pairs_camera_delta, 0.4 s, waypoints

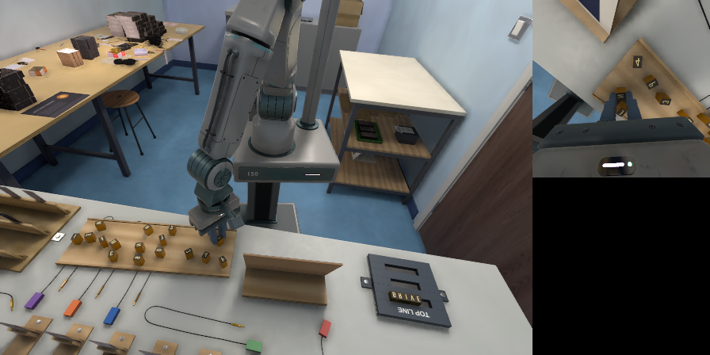R -123 149 643, -6 75 66, -72 43 -55, 16. Base. Camera 1381, 6 -74 -66

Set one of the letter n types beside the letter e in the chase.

position x=+3 y=-22 z=-20 grip=-16 | base forward=+0 left=+0 turn_left=+0.0
